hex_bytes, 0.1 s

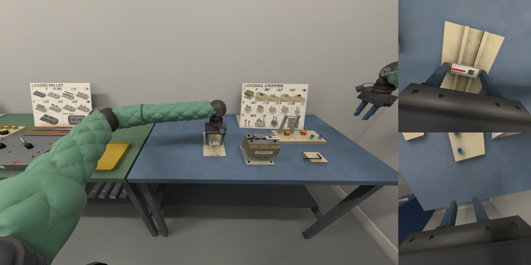R 834 332 606, 0 100 0, 1 0 100, 36. L 85 489 585, 0 100 0, -100 0 1, 74. Base. Camera 517, 0 58 81, 100 0 0

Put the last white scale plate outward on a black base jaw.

800800800800800800ACB800800800800800800B16800800800
